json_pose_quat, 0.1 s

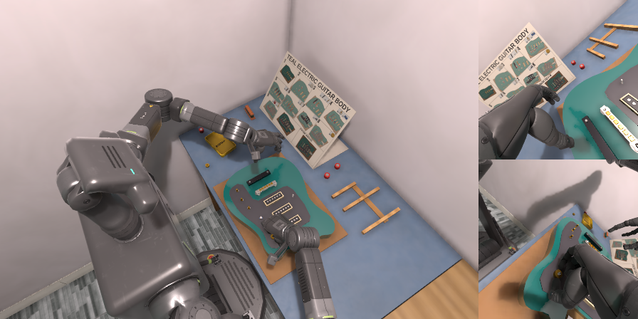R 320 -54 874, 0 0 -100, -14 99 0, 12, tips 17 28 106, 17 66 108, 6 43 74, -10 41 66, -22 39 60. L 464 201 958, 0 0 -100, -100 9 0, 79, tips 16 2 125, 21 -92 126, 4 -92 126, -16 -136 106, -28 -60 108. Base. Camera 126 -319 1890, 21 50 -84, 86 -51 -9
{"right": {"position": [0.320, -0.054, 0.874], "rotation": [0.001, 0.069, -0.998, 0.001], "gripper": 0.012, "thumb": [0.017, 0.028, 0.106], "index": [0.017, 0.066, 0.108], "middle": [0.006, 0.043, 0.074], "ring": [-0.010, 0.041, 0.066], "little": [-0.022, 0.039, 0.060]}, "left": {"position": [0.464, 0.201, 0.958], "rotation": [0.001, 0.674, -0.739, -0.002], "gripper": 0.079, "thumb": [0.016, 0.002, 0.125], "index": [0.021, -0.092, 0.126], "middle": [0.004, -0.092, 0.126], "ring": [-0.016, -0.136, 0.106], "little": [-0.028, -0.060, 0.108]}, "base": [0.000, 0.000, 0.000]}

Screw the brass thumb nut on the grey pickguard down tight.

{"right": {"position": [0.320, -0.054, 0.871], "middle": [0.006, 0.044, 0.074], "little": [-0.021, 0.039, 0.060]}, "left": {"little": [-0.028, -0.061, 0.108]}}
